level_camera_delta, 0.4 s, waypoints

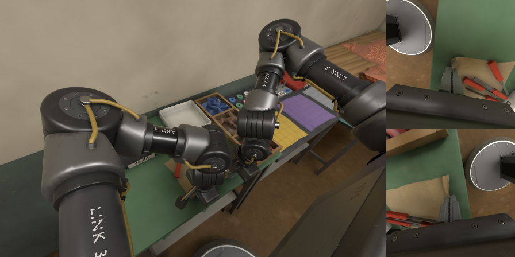R 170 584 312, -11 99 8, 52 13 -84, 2. L 46 583 237, -2 99 14, -53 -13 84, 2. Base. Camera 615, 3 74 67, 100 -5 0

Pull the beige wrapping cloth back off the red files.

R505511492508500504499 L505511492507500505499 B500500500
